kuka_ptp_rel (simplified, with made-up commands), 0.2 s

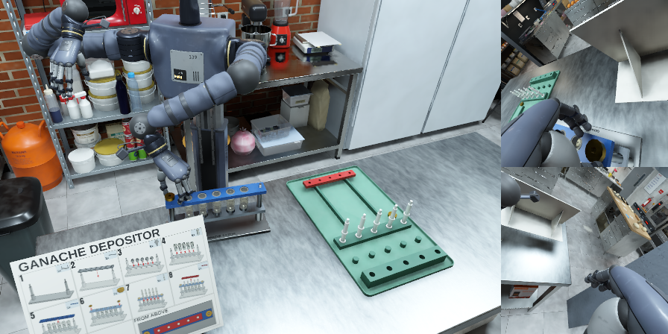R joints 87 73 -44 137 -92 103 -120, 379 -272 401, 0 0 -100, 100 0 0, 96, tips 15 -12 123, 21 106 124, 4 106 125, -13 107 122, -28 104 102. L joints 102 9 -118 83 82 -94 140, 575 92 175, 0 0 -100, -37 -93 0, 42, tips 17 -14 124, 24 -72 125, 5 -71 125, -10 -43 57, -22 -41 52. Torso joints 829. Base. Camera 1350 444 914, -79 -13 -60, -18 98 2

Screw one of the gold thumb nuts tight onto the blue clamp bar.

R: PTP_REL {A1 -0.09, A2 0.04, A3 -0.04, A4 -0.09, A5 -0.08, A6 -0.09, A7 -0.12}
L: PTP_REL {A1 0.22, A2 1.87, A3 -0.20, A4 1.08, A5 -0.46, A6 0.17, A7 -0.25}
L: GRIP(49.4)
L: SET_thumb({thumb_x -1.5, thumb_y 1.3, thumb_z 0.7})
L: SET_middle({middle_x 1.0, middle_y 0.0, middle_z 0.1})
L: SET_ring({ring_x 0.0, ring_y 0.3, ring_z 2.6})
L: SET_little({little_x 0.9, little_y 2.1, little_z 3.7})
